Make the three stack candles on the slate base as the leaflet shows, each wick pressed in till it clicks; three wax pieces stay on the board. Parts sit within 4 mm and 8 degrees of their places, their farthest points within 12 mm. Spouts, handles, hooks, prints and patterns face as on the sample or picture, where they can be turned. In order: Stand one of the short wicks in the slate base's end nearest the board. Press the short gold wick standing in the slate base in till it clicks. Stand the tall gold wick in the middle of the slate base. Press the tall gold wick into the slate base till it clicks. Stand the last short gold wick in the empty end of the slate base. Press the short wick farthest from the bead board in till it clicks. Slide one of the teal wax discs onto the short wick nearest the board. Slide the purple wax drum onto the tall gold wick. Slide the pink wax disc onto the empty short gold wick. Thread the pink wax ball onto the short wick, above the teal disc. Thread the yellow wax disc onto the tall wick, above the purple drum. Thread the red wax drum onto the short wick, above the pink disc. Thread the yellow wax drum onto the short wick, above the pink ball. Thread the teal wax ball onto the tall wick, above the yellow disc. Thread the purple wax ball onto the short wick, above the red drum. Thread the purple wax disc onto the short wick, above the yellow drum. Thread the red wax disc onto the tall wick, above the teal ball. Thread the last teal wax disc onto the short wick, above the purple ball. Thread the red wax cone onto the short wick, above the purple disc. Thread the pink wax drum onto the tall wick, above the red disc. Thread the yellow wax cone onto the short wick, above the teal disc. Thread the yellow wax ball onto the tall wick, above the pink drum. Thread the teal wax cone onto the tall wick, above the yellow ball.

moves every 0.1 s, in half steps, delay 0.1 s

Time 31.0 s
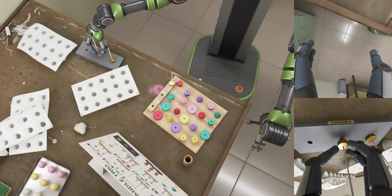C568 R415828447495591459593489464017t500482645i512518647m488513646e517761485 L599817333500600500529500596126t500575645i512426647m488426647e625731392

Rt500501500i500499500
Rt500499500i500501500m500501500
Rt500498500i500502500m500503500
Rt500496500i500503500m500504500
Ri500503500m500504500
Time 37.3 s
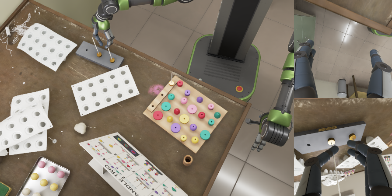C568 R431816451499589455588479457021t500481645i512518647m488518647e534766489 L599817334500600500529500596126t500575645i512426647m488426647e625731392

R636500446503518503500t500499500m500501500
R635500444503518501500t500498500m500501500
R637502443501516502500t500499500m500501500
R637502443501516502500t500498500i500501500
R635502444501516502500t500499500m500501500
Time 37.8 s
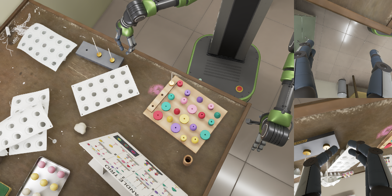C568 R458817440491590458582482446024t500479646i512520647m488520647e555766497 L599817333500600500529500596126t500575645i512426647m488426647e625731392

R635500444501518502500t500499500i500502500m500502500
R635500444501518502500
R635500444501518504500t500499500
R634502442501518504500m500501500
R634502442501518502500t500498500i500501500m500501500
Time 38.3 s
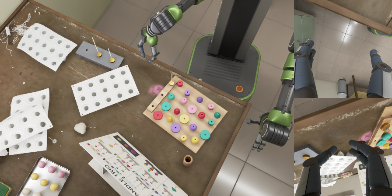C568 R484817429484591461575485436027t500477646i512522647m488522647e559764509 L599817333500600500529500596126t500575645i512426647m488426647e625731392

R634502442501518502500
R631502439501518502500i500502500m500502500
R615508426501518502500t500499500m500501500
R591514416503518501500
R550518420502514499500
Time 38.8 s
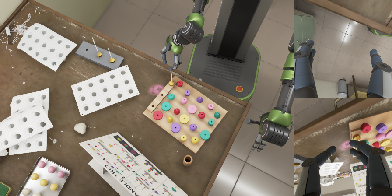C568 R509818417477590464567488426031t500475646i512524647m488523647e549765507 L599817333500600500529500596126t500575645i512426647m488426647e625731392

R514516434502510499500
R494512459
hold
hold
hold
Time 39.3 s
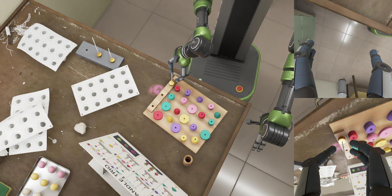C568 R512821407474591466562489423031t500475646i512524647m488523647e548766498 L599817333500600500529500596126t500575645i512426647m488426647e625731392

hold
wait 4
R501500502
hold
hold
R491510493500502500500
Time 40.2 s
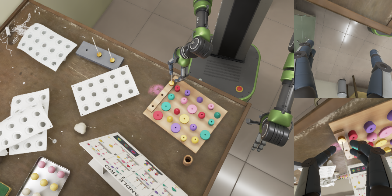C568 R512821407475591466562489423031t500475646i512524647m488523647e548766498 L599817333500600500529500596126t500575645i512426647m488426647e625731392

R481520484
R474534478
R474542478
R481546486
R491542495
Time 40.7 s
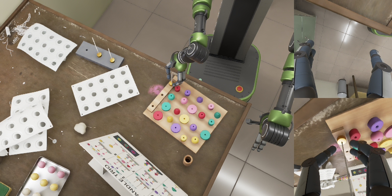C568 R508827403475591467562489422031t500475646i512524647m488523647e547767493 L599817333500600500529500596126t500575645i512426647m488426647e625731392

R497530499
hold
hold
Rt500505500i500495500m500495500
Rt500511500i500489500
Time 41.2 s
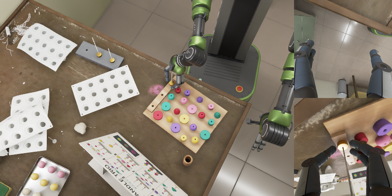C568 R507831402475591467562489422030t500476646i512523647m488523647e547767492 L599817333500600500529500596126t500575645i512426647m488426647e625731392

Rt500505500i500494500m500495500
Rt500506500i500494500m500494500
Rt500500499i500500499m500494500
Rt500504498i500496498m500499499
Rt500507497i500493497m500498498
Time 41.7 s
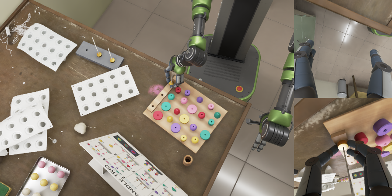C568 R507831402475591467562489422019t500481646i512519647m488515647e547767492 L599817333500600500529500596126t500575645i512426647m488426647e625731392

Rt500511497i500490497m500496498
R501496502t500510497i500490497
R501478502i500489497
R496462506
R469458525500502500500i500488496
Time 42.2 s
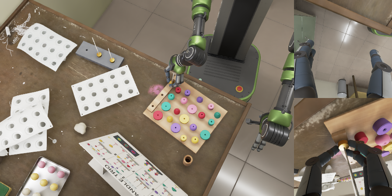C568 R507829403475591467562489422014t500484645i512519647m488511645e547767492 L599817333500600500529500596126t500575645i512426647m488426647e625731392

R438464551500504500500
R413470574500506500500
R399472588500506500500
R393474594500506500500
R392476597501508502500
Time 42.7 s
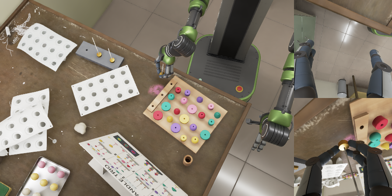C568 R493823413474591467560488421014t500484645i512520647m488511645e549766498 L599817333500600500529500596126t500575645i512426647m488426647e625731392

R393478599501508502500
R396480600501508502500
R395480603499508503500
R395484603499508503500
R391488600499508503500
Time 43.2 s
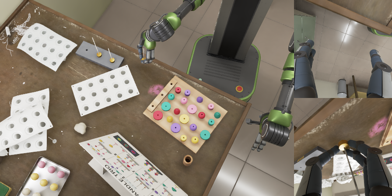C568 R470819434473591468555488418014t500484645i512520647m488511645e555766500 L599817333500600500529500596126t500575645i512426647m488426647e625731392

R387492595499508503500
R382496588501508502500
R377500580
R372506573500506500500
R367508566500506500500
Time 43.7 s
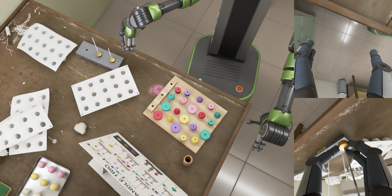C568 R446819451471591469552487415014t500484645i512520647m488511645e548767493 L599817333500600500529500596126t500575645i512426647m488426647e625731392

R365510561
R364510554502506499500
R363512544502506499500
R363512534502506499500
R363512512501508502500
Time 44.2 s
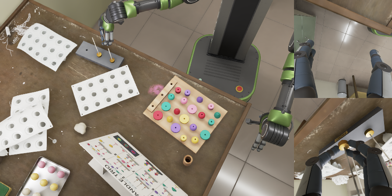C568 R419822460471591470548487413014t500484645i512520647m488511645e526764486 L599817333500600500529500596126t500575645i512426647m488426647e625731392

R370512492501508504500
R393508476501508504500
R423506470
R456502477501504502500
hold
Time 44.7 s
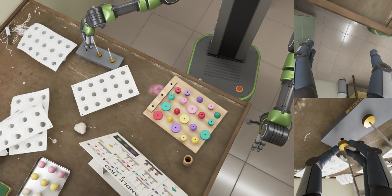C568 R398824457469591472545488411014t500484645i512520647m488511645e506756480 L599817333500600500529500596126t500575645i512426647m488426647e625731392

Rt500507497i500487495
hold
R503496501
hold
R503498501
R503504503499500498500
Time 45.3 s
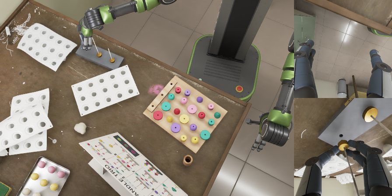C568 R397824456469591472544488411014t500484645i512519647m488511645e505756480 L599817333500600500529500596126t500575645i512426647m488426647e625731392

R501510504496500495500
R502514506495502493500
R501518504493502494500
R503520503
R503520501
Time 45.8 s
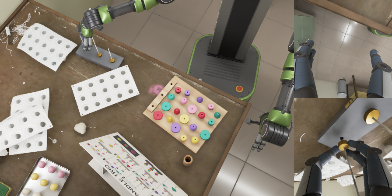C568 R397828457471591470543484411014t500484645i512519647m488511645e502755480 L599817333500600500529500596126t500575645i512426647m488426647e625731392

R503518501
R503516501t500505499i500490497
R503512501t500502500i500497499
Rt500499500i500501500m500501500
Rt500498500i500502500m500503500
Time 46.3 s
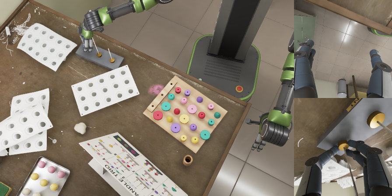C568 R397831457472591470543484411015t500483645i512520647m488511645e501754480 L599817333500600500529500596126t500575645i512426647m488426647e625731392

Rt500496500i500503500m500504500
Rt500495500i500503500m500504500
Rm500503500
Rt500495500i500501499
Rt500495501
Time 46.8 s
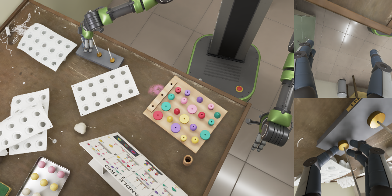C568 R397831456471591470543484411022t500481644i512524647m488516645e501754480 L599817333500600500529500596126t500575645i512426647m488426647e625731392

Rt500495501
hold
Rt500495501
Rt500495502i500500501
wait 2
R503494503497498499500
R503486503493498499500
R503478503490498497500
R503474501490498497500t500499500m500501500
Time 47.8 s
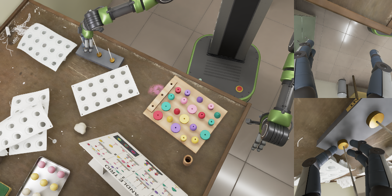C568 R398830457472591468544482412027t500476646i512524647m488516645e502754481 L599817333500600500529500596126t500575645i512426647m488426647e625731392

R503478501t500502500i500499500m500504501
R503486501496500500500i500499499m500505501
R503494501m500504501
R503498501498500501500t500504500i500494499m500498501
R503498501t500506500i500495500m500497501
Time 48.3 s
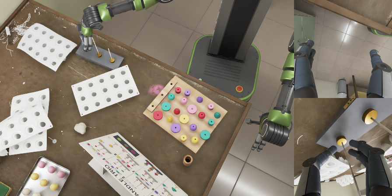C568 R398827456473589464544478413027t500477646i512522647m488520646e502755481 L599817333500600500529500596126t500575645i512426647m488426647e625731392

Ri500495500
Rt500506500i500495500m500496500
Rt500506500i500495500m500495500
Rt500506500i500495500m500495500
Rt500506500i500495500m500495500
